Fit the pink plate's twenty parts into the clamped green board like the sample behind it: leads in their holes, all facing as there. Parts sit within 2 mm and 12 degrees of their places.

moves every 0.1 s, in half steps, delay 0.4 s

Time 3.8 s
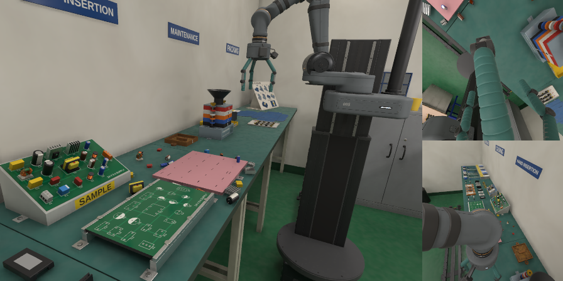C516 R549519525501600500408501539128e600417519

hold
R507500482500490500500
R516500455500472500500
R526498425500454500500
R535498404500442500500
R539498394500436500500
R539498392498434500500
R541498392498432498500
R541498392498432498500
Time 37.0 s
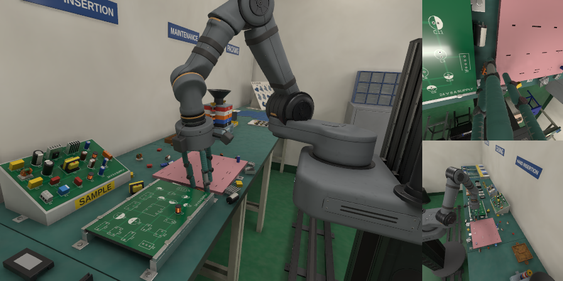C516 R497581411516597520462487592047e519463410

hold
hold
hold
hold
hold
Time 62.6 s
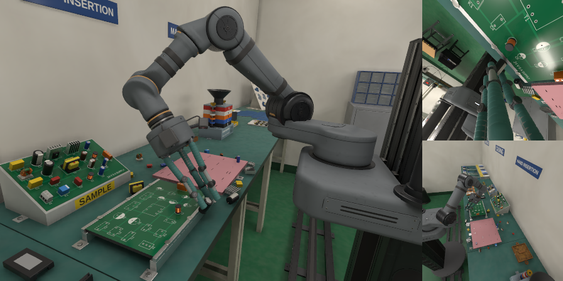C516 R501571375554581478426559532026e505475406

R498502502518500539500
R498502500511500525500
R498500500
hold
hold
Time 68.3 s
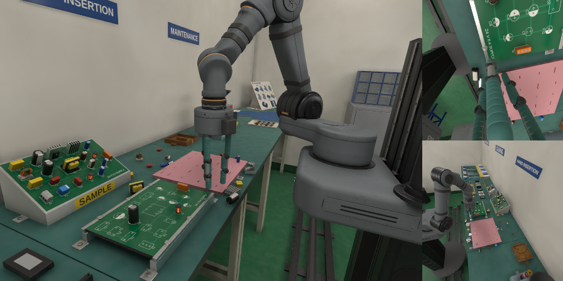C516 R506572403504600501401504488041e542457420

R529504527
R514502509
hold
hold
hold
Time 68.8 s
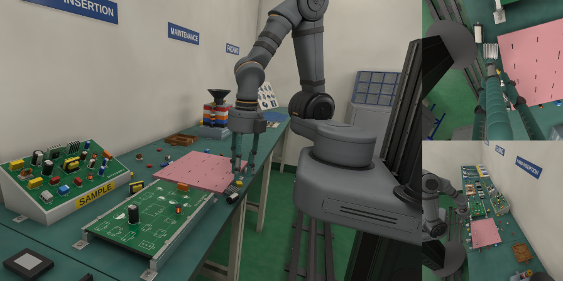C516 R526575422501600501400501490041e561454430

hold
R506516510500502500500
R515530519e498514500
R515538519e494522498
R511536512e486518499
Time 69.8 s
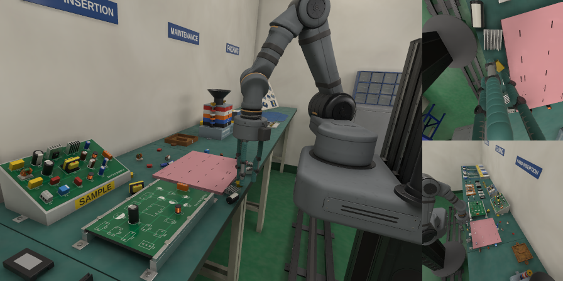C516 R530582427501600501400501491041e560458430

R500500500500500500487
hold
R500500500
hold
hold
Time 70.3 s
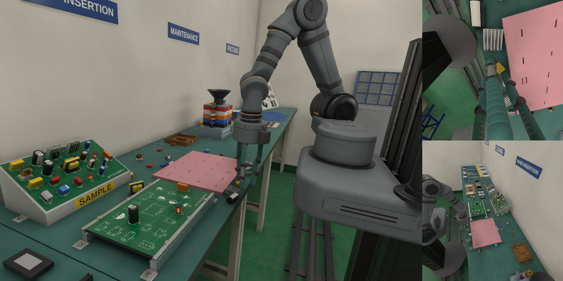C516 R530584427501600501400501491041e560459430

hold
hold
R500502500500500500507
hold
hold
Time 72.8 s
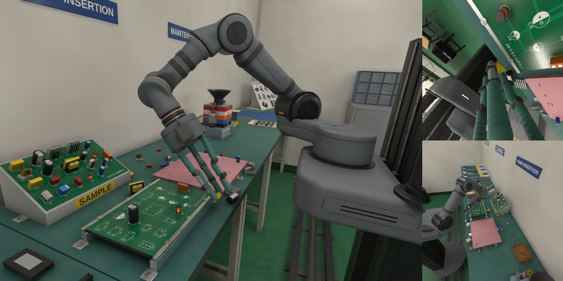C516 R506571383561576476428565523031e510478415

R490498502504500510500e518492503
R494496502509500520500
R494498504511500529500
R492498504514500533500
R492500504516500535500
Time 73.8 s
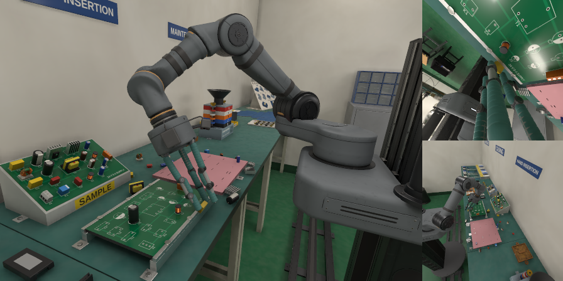C516 R499573376547587482420550534031e509479409

R496504500511500525500
hold
hold
R500498500
R506492498
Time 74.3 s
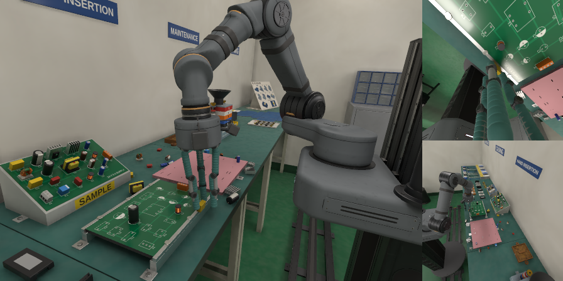C516 R499574376511599497409511539031e530468407

R506472498
R498452498
R469444489500500498500
R439450479498500494500
R408472466498500492500
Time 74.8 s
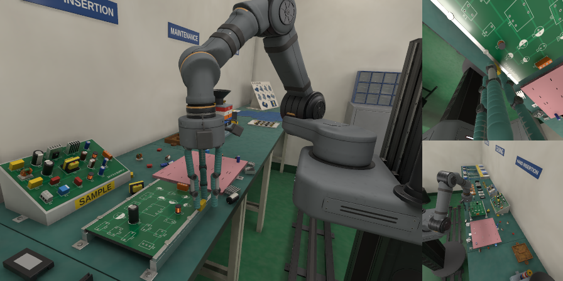C516 R500572376509600497409510539031e533466407

R388494461498500492500
R382502458496500492500
R384502458496500492500
R386502461496500494500
R390506463496502494500
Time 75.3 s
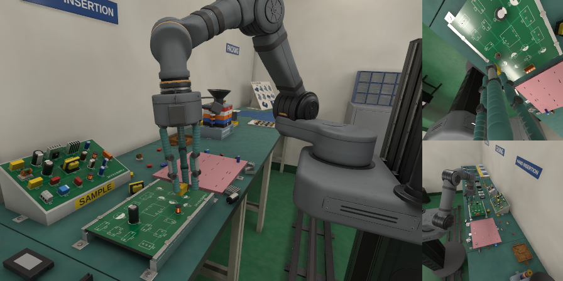C516 R485561370514599496409514539031e525466405

R406520468496502494500
R427538473498500496500
R455550482
R482554493
R496536500
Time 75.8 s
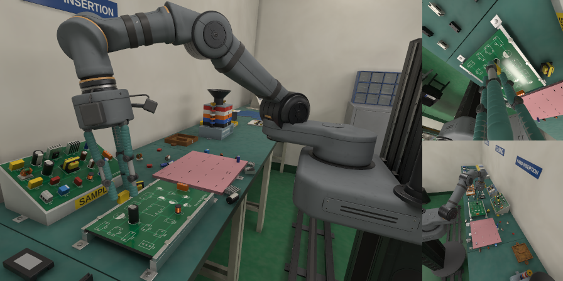C516 R455561359522597492411524540031e495482391

R498514502
hold
hold
hold
hold
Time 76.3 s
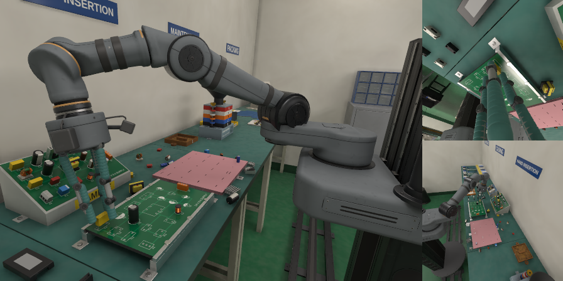C516 R448572356523597491411525539031e485494384

R500502500
R500504500
R500506500
R500506500
R500504500
R500504500
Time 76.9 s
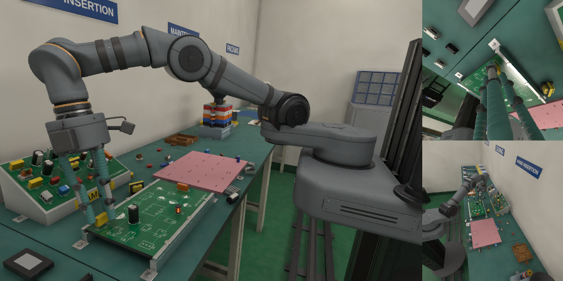C516 R447572356523597491411525539031e485495385

hold
R500502500
hold
hold
R500502500
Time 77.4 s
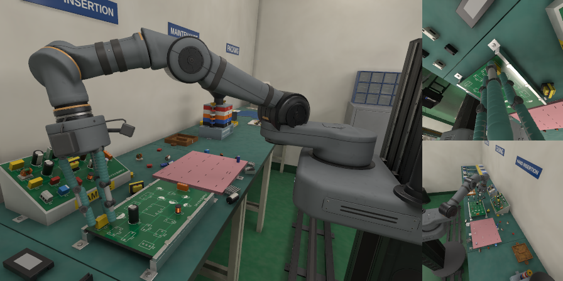C516 R447573356523597491411525539031e485495385

R500504500500500500510e502508504
R500504500500500500505
hold
hold
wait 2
R500498500
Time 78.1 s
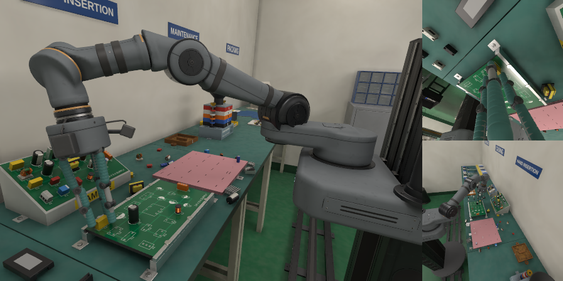C516 R447574356523597491411525539031e485496385

R500492500
R500482500
R502468502
R508456506500502500517
R533456522502504502500
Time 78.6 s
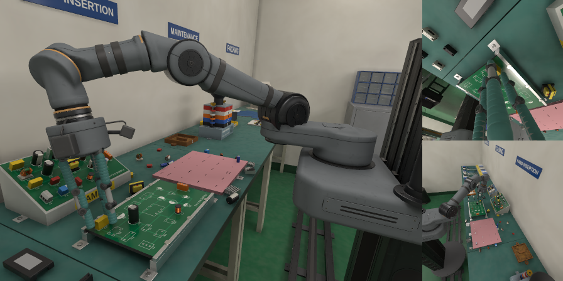C516 R447574356523597491411525539036e485496385

R560464541504506504500
R581478558504508506500
R589490564504508506500
R593498566504508506500
R593500566506508506500
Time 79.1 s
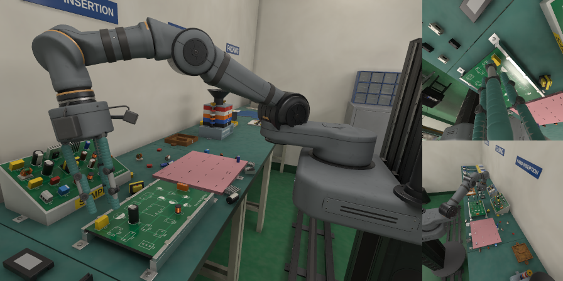C516 R450566358522597491412524541040e488489387

R593500566506510506500e597458555
R593500566504510506500
R593500568504508506500
R593500566504508504500
R593500566504508504500
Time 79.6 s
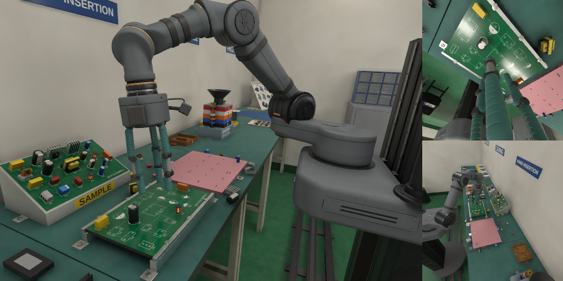C516 R474563376514599495414515548053e514472405

R593500566506508506500
R593500568506510506500
R589504564504510506500
R571522551502506504500
R548542534502504500500
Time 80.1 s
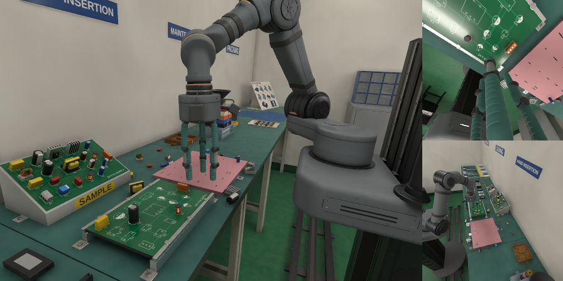C516 R499563394507600497417507556053e541461419

R523550517
R506548506502502498500
R500528500
hold
hold
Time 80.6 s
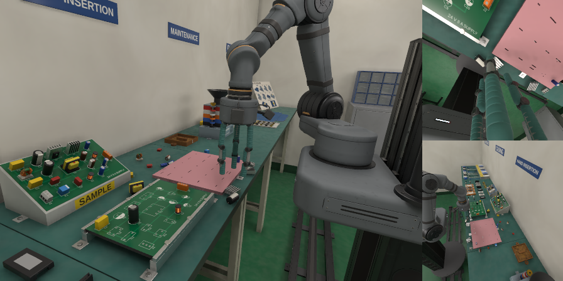C516 R519568409500600500421500561053e560456426

hold
R502498492500470500484
R503496484500442500500
R505494482500432500500e506500494
R505494482500432500500
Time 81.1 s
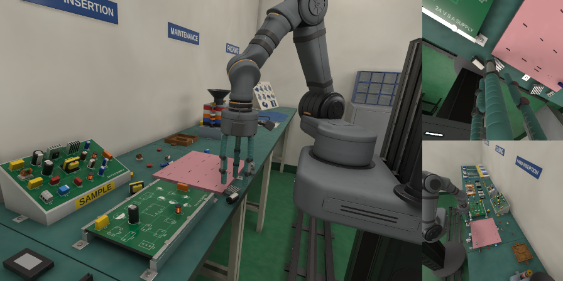C516 R520574410501600501422501562053e557457424

R505494482500432500500
R503496482500432500500
R503496482500432500500
R505494482500432500500
R505494482500432500500
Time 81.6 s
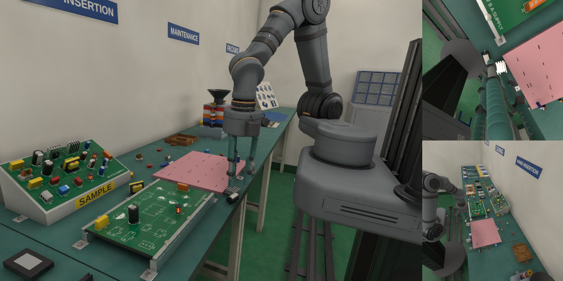C516 R521573406501600501401501513037e558457423

R505494482500432498500
R505494482500432498500
R505496482500436500500
R503498488500460500500
hold
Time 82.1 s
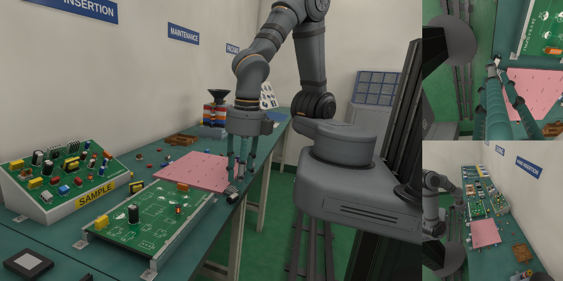C516 R522571401500600501413501451037e557455422

hold
hold
R499512512500500500497
R495526524
R495538530
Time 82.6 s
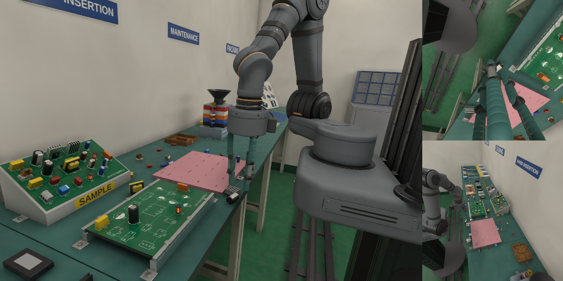C516 R523570398500600501437501422037e557455421

R495542530
R497540520
R498534506e486516491
R500522500
R500510500
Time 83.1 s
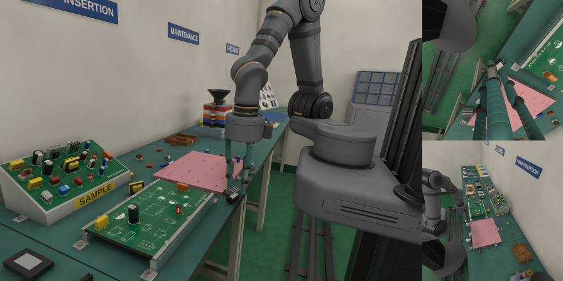C516 R522577403501600501437501422034e554456421

hold
hold
R500500500500502500489
hold
hold
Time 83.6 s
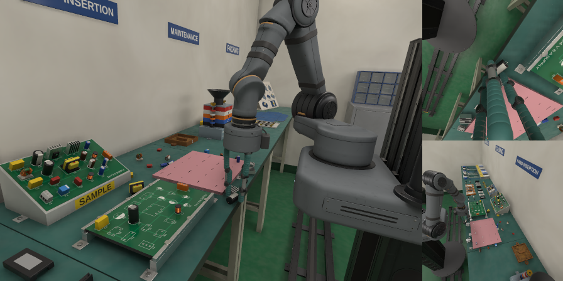C516 R522583404501600501437501422034e549459419

hold
hold
hold
R500494500
R500486498
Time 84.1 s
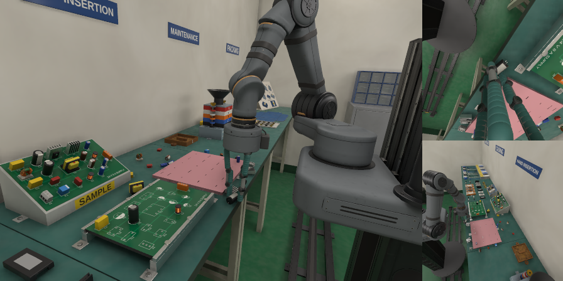C516 R522583404501600501436501423026e549460419

R496476492498508496500
R491470484495520488500
R485474473493532478500
R478484463493542472500
R476490459494548468500
R476492459496548466500
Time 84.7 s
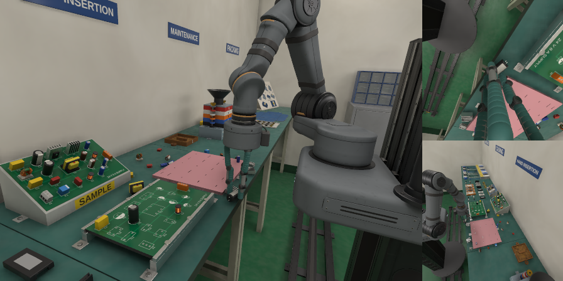C516 R522580404502600500435501424026e551458420

R478492461498546466500
R478492461502546466500
R478492461504544466500
R478494461506542464500
R478492461510542463500
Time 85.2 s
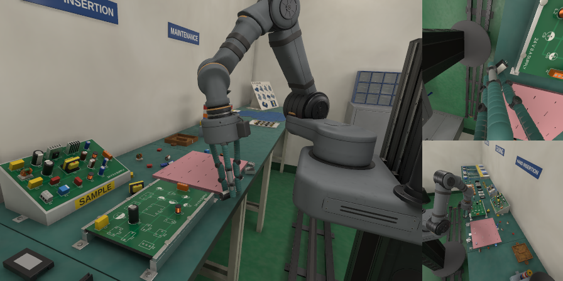C516 R516575394526596491413519454026e536462418

R478492459512540461500
R478492461512538461500
R476494463514536461500
R477504471514530467500
R479512479511520475500
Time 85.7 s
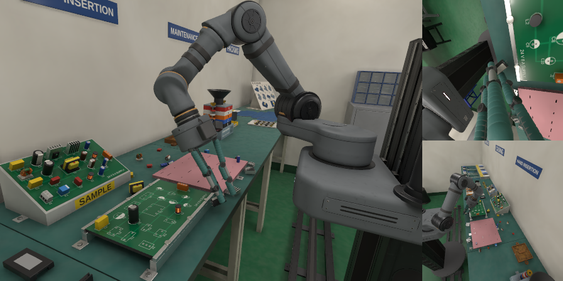C516 R510573383551584481414551494026e515472413

R484510491505512486500
R488502501502504498500
R490494504505500512500
R492490504509500522500
R492490504511500529507
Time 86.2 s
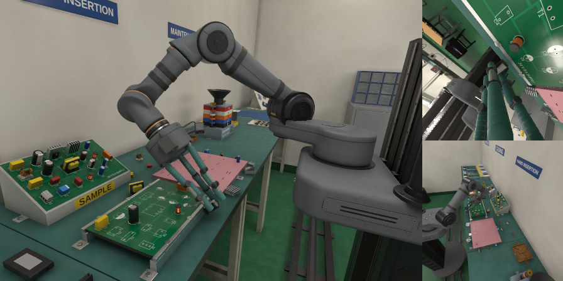C516 R504573374569568473437574525026e497485407

R492492504514500533500
R492494504516500535500
R494496504516500537500
R494498502518500539500e576462498
R496500502518500539500
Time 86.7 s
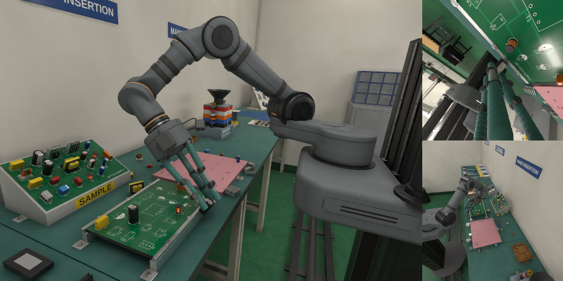C516 R502572375560577476430564531026e503480407

R498502502518500541500
R498502502518500539500
R498500500511498525500
hold
R496500500
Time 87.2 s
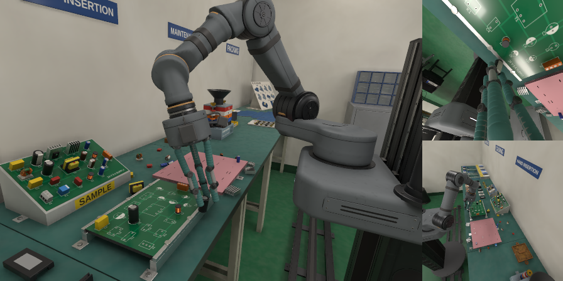C516 R500571375528595490412530538026e522467407

hold
hold
hold
R502498500
R504492498500502500500
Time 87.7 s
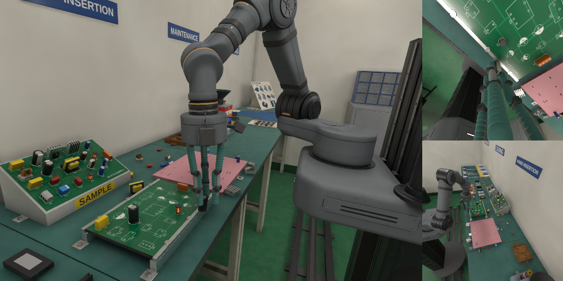C516 R500571376509600498408509539026e532463406

R502474498500506500500
R496458498502514500500
R480458497504538502500
R468470496508562502500
R460484494508574502500
R458496494508576504500
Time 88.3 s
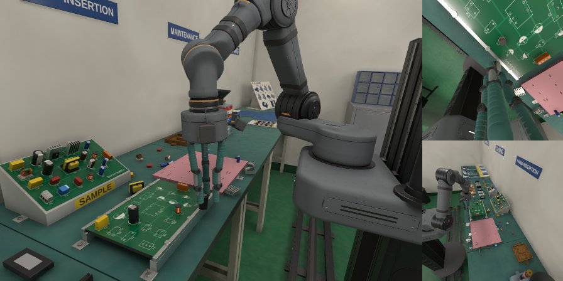C516 R501569375509600497409509541026e533462407

R458500494506578504500
R458500494504578506500
R458500496504578506500
R460500496504576506500
R460500494504576506500
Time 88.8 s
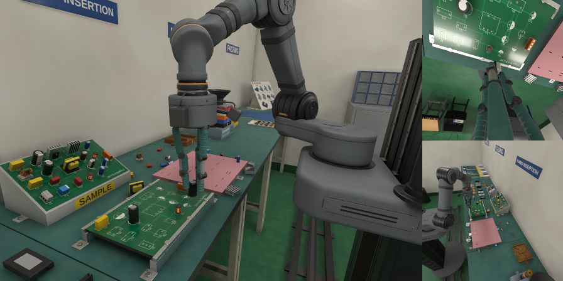C516 R492562374506600500444503583026e531462406

R458500494504578508500
R458500494502578508500e479520489
R460500496500576508500
R460500496500576508500
R458500494500578508500
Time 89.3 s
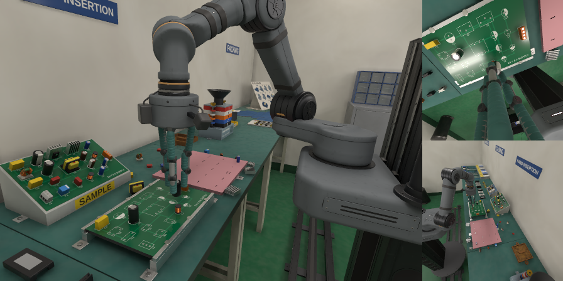C516 R481562372502600502513498599026e524465402

R458500492500578508500
R458500496498578510500
R460500496498576510500
R460500496498576510500
R458500494496576510500
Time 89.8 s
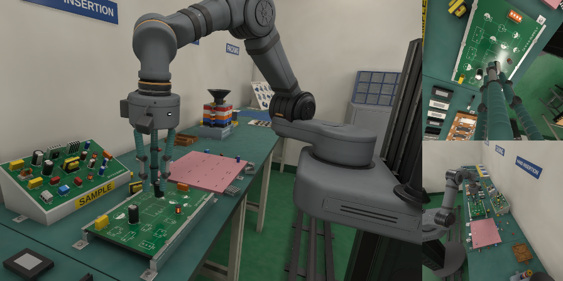C516 R470562371497600504576499565026e518470399

R458502494496578510500
R458508494496576510500e477526487
R462520494496572510500e477532487
R474534497496552508500
R484542499496528506500
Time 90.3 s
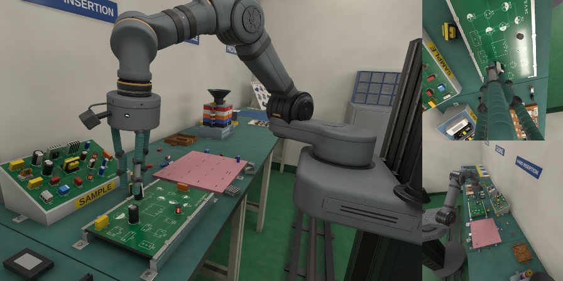C516 R458562369493600507600507497026e512474396

R494530498498510504500
hold
hold
R502498500500500500500
hold
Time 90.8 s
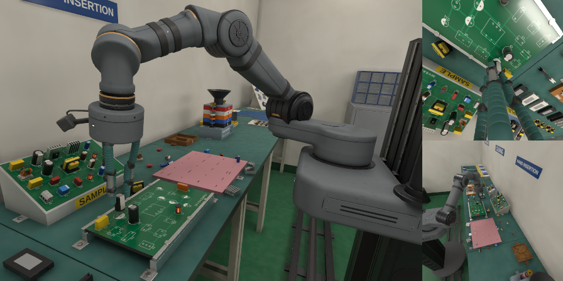C516 R450569368490599509583513446026e506481393

hold
R500502500500502500500
hold
R500504500500502500500
R500504500
R500506500
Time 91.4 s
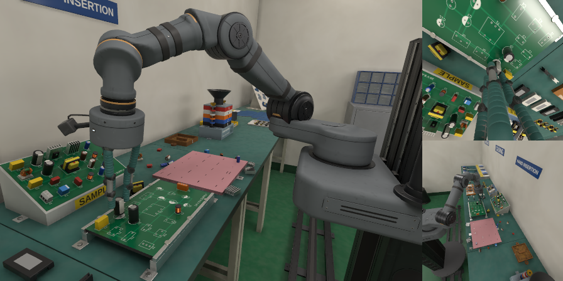C516 R450570368489599509583514445026e506482393

R500506500
hold
hold
hold
R500502500
